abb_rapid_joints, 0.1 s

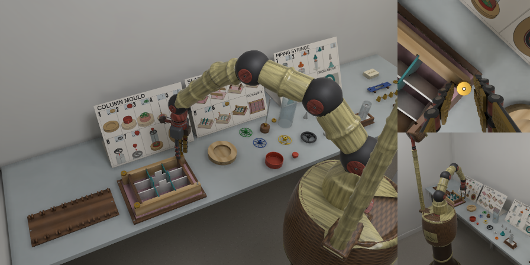R joints -6 47 29 63 0 41 168, 727 72 97, 0 0 -100, 31 -95 0, 35. Torso joints 423. Base. Camera -61 899 1317, 46 -56 -69, -77 -64 0
MoveAbsJ [-5.7,46.8,28.6,63.5,0.3,40.8,167.7], vmax, fine, tool0;
g_MoveTo 34.6;
Set_torso [423.1];
Set_base [0.0,0.0,0.0];

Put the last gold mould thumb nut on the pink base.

MoveAbsJ [-5.4,44.3,28.4,64.9,0.3,42.0,167.3], vmax, fine, tool0;
